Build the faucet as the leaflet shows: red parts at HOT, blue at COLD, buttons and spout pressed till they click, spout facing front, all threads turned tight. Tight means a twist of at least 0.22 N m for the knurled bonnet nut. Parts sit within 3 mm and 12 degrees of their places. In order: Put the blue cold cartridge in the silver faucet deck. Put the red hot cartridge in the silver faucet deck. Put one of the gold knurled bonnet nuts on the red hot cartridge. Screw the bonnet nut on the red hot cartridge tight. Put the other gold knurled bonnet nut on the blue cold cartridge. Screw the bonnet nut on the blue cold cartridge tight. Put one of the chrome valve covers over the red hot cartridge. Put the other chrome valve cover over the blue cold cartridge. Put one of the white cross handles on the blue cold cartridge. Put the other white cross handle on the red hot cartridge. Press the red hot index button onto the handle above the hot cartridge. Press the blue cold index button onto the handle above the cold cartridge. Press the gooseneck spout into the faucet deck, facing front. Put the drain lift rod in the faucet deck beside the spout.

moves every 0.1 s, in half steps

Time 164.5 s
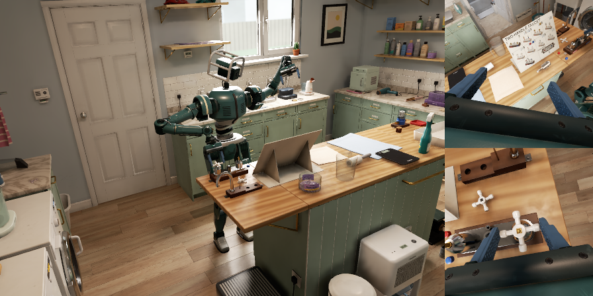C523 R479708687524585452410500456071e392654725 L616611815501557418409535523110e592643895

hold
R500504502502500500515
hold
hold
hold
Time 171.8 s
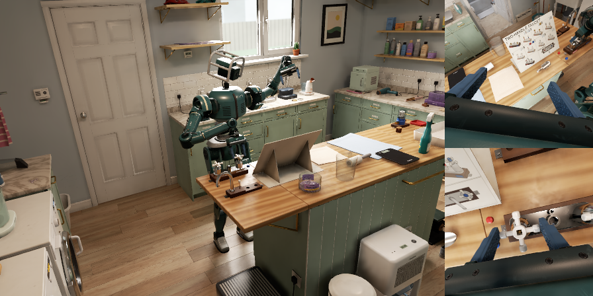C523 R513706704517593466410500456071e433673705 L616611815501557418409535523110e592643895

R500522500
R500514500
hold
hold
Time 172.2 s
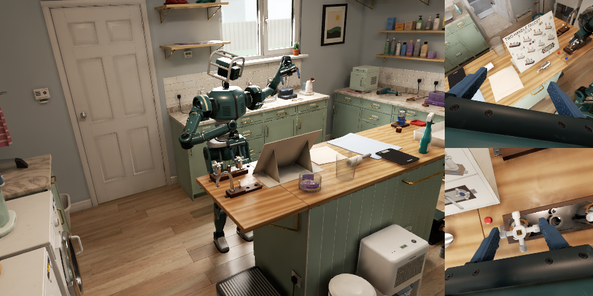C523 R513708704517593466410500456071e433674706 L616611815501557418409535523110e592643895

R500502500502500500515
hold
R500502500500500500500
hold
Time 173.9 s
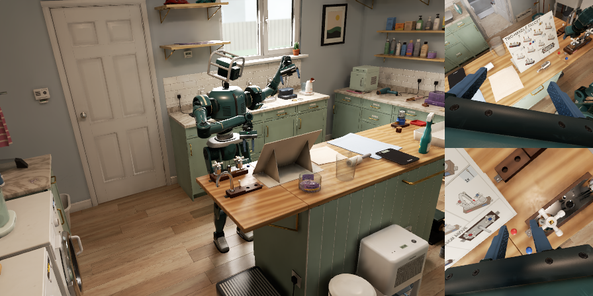C523 R531697705498588453400500504040e464654698 L616611815501557418409535523110e592643895

R538568503494532499500e567478512
R526586502496524500500e555486513
R516586501498514500500e537510513
R508570501498506500500e517524510
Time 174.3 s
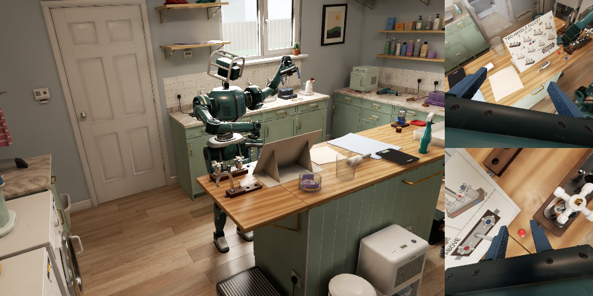C523 R537714706489587452403500523040e476652701 L616611815501557418409535523110e592643895

R504548502500502500500
R502524502500502500500
hold
hold
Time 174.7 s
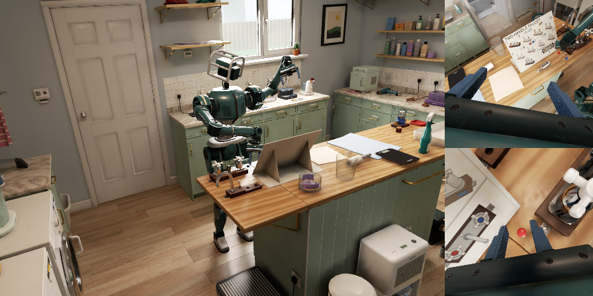C523 R537721706487586451403500524040e478655702 L616611815501557418409535523110e592643895

hold
R502514504
R503530508
R503540508
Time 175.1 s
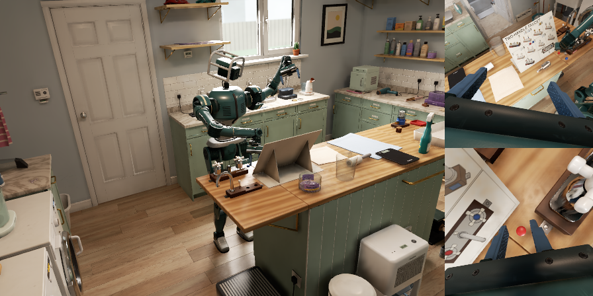C523 R538724707488587452403500524040e479657703 L616611815501557418409535523110e592643895

R502542502
R500536500
R500526500
R500514500
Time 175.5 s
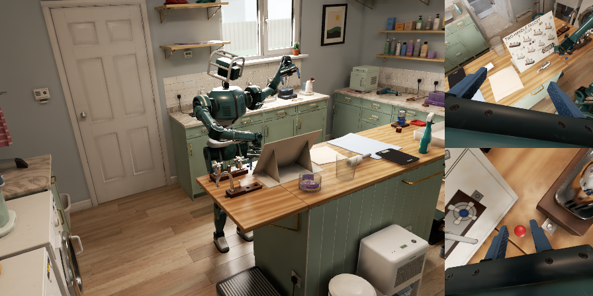C523 R538732707487587451403500524040e479661704 L616611815501557418409535523110e592643895

hold
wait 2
R498500500500500500460
hold
R500500500
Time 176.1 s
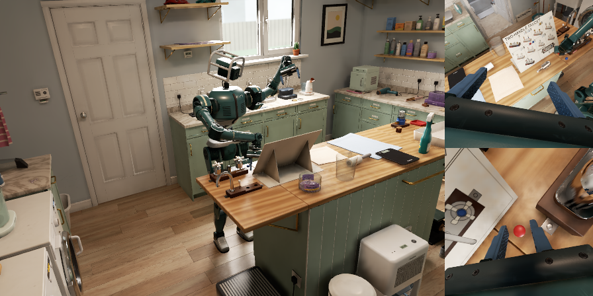C523 R538732707488587451403500524040e479662704 L616611815501557418409535523110e592643895

hold
hold
hold
hold
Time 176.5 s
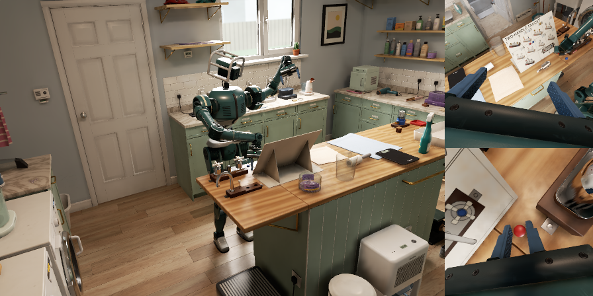C523 R538732707488587451403500524025e479662704 L616611815501557418409535523110e592643895

hold
hold
hold
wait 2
R496478500500496500500
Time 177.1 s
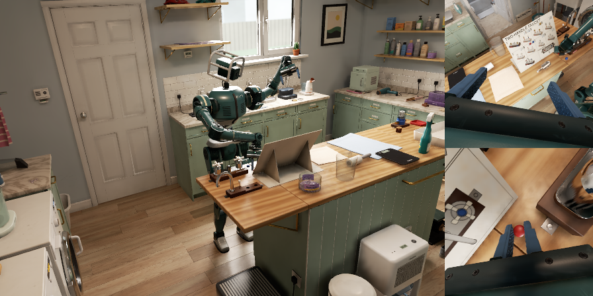C523 R538732707488587451403500524020e479662704 L616611815501557418409535523110e592643895

R492454499500492500500
R486430497500484500500
R480414494500478500500
R476402494500474500500
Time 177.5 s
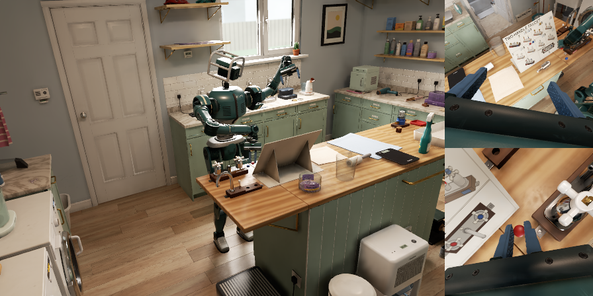C523 R535718707494586450401500513020e474653700 L616611815501557418409535523110e592643895

R472402496502470500500e446434479
R470418495502466502500e441438483
R468438495500464502500
R468464495500462500500
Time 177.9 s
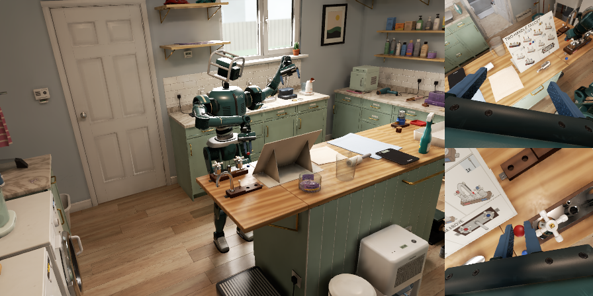C523 R528699706508586450401500484020e461641696 L616611815501557418409535523110e592643895

R466482495502462500500
R466494497502462500500
R468498497500464500500
R468500497500464500500
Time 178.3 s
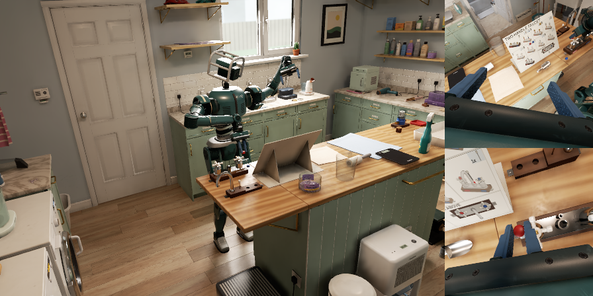C523 R521698705521586454409500458020e445639696 L616611815501557418409535523110e592643895

R468500497500462500500
R468500499502464498500
R472502500502470498500
R480510498500480500500
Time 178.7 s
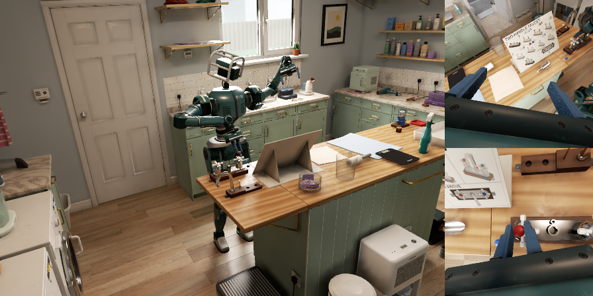C523 R514698704532587461422500437020e428639700 L616611815501557418409535523110e592643895

R488518499500488500500e475500508
R496514500500494500500e492500503
R498504500
hold
R500500500
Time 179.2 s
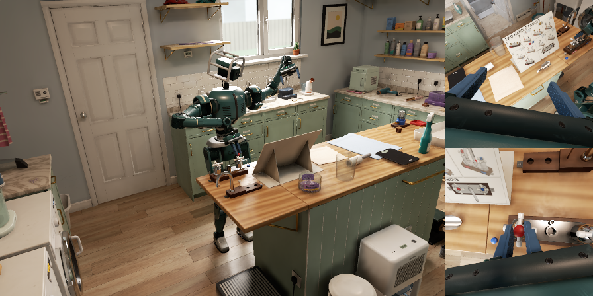C523 R513700704533586462425500434020e425639701 L616611815501557418409535523110e592643895

R502502500
R502510500
R504520500
R504520500
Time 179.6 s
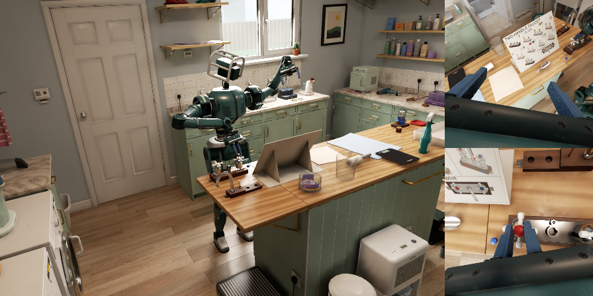C523 R514702704533586462425500434020e426641700 L616611815501557418409535523110e592643895

R502516500
R500514500
R500514500
hold
